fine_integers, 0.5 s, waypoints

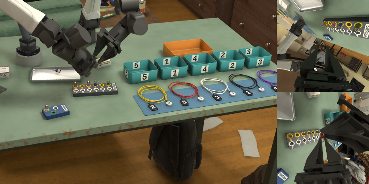R 337 -23 119, 23 72 -65, 37 55 75, 11. L 334 4 114, -28 -79 -54, 90 -1 -44, 24. Camera 1239 -1146 882, -45 72 -52, 83 55 5
33716,-2275,11948,6945,27178,12938,1083,33430,378,11352,15725,19525,-12903,2376

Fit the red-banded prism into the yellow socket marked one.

33391,-3874,11930,4609,27176,11735,83,33889,2088,9891,16993,18704,-12178,2376
